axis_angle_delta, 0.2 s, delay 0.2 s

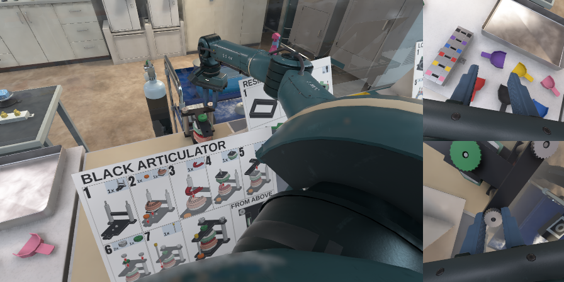R 520 -558 991, 0 0 -100, 98 22 0, 24. L 541 388 1140, 68 -18 -71, -26 -97 0, 43. Base. Head -49 43. Camera 83 -63 1419, 48 -55 -69, -75 -66 0

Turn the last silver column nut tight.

right position: 0.0 0.2 0.0; rotation: 0.00 0.00 -1.00 47.9; gripper: 1.9
left position: 0.0 0.1 0.0
base: 0.0 0.0 0.0
head: 0.1 0.0
